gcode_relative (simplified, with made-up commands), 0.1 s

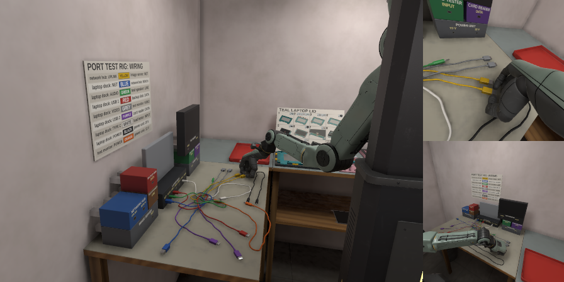R 548 449 -1, -21 17 -96, 80 60 -7, 8, tips 22 37 129, 24 76 131, 8 52 90, -13 49 79. Base. Camera -743 310 545, 94 23 -27, 24 -97 1

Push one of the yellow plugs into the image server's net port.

G91 G1 X0.0 Y0.0 Z0.0 A0.0 B0.0 C0.0 S7.1
M100 (thumb) 0.1 0.9 -1.0
M100 (index) 0.1 -1.4 -0.3
